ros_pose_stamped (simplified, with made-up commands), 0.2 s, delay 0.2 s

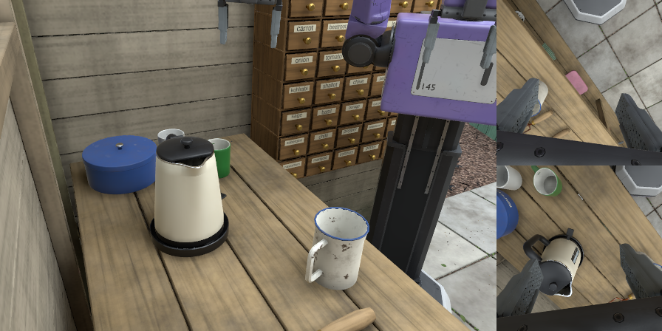R 419 -460 1218, -10 -6 -99, -24 97 -3, 94. L 354 -55 1204, 0 0 -100, 0 100 0, 94. Camera 1189 -200 1360, -83 -27 -48, -33 95 3
right_pose: {position: {x: 0.4188, y: -0.4602, z: 1.2179}, orientation: {x: 0.121, y: -0.991, z: 0.022, w: 0.052}}
right_gripper: {position: 0.0940}
left_pose: {position: {x: 0.3543, y: -0.0551, z: 1.2040}, orientation: {x: 0.000, y: 1.000, z: 0.000, w: 0.001}}
left_gripper: {position: 0.0940}

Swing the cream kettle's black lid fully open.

right_pose: {position: {x: 0.5050, y: -0.4967, z: 1.1653}, orientation: {x: 0.318, y: -0.945, z: 0.027, w: 0.072}}
left_pose: {position: {x: 0.3545, y: -0.0552, z: 1.2040}, orientation: {x: 0.000, y: 1.000, z: 0.000, w: 0.000}}
